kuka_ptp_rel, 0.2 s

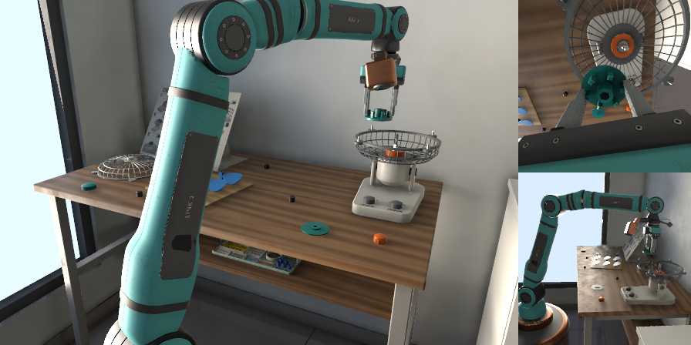R joints 40 12 78 0 89 156, 612 -466 263, 0 0 -100, -28 -96 0, 58. Base. Camera -497 -293 441, 94 14 -32, 14 -99 0

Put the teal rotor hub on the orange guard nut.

PTP_REL {A1 0.89, A2 2.71, A3 -2.59, A4 -0.08, A5 -0.17, A6 0.22}
GRIP(47.9)
